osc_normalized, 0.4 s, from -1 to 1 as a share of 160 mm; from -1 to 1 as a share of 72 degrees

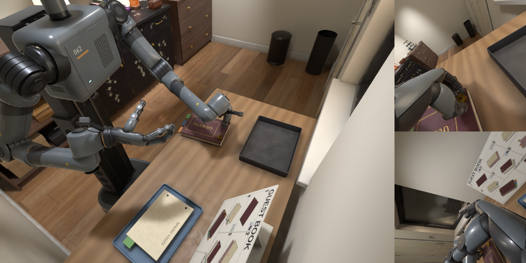R 430 -171 363, 41 89 21, 87 -31 -38, 96, tips 17 -13 122, 29 106 123, 6 107 125, -18 107 121. L 588 162 48, 1 -5 -100, 3 -100 5, 20, tips 16 -30 123, 25 -67 124, 6 -66 124, -14 -43 57. Camera 712 -590 812, -23 64 -73, 95 29 -5

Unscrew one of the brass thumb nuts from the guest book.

[0.000, 0.000, 0.000, 0.000, 0.000, 0.000, -1.00, 0.000, 0.000, 0.000, 0.000, 0.000, 0.000, 0.000, 0.000, 0.000, 0.000, 0.000, 0.000, -0.016, -0.005, 0.007, 0.003, -0.015, -0.643, 0.28, 0.001, 0.044, 0.008, 0.003, -0.025, 0.005, 0.000, -0.033, 0.009, 0.000, 0.013, 0.042]
